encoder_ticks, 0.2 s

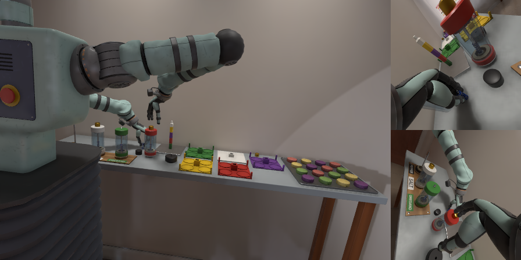R joints 81 100 -89 137 86 -40 33, 370 -253 1048, 0 0 -100, 76 64 0, 68, tips 12 -1 104, 20 80 105, 6 80 105. L joints 77 -2 -77 31 113 -48 -26, 530 -150 878, 0 0 -100, -29 96 0, 4, tips 12 -30 105, 20 -49 106, 6 -45 104. Torso joints 320. Base. Camera -521 -509 1244, 97 9 -24, 11 -99 8
2967,3181,1031,3605,3025,1598,2427,68,12,-1,104,20,80,105,6,80,105,2918,2022,1175,2397,3333,1507,1755,4,12,-30,105,20,-49,106,6,-45,104,320,0,0,2048

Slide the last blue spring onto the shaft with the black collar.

2967,3181,1031,3605,3025,1597,2427,68,12,-1,104,20,79,105,6,79,105,2918,2031,1171,2414,3329,1509,1765,0,13,-36,103,19,-44,105,5,-44,105,320,0,0,2048
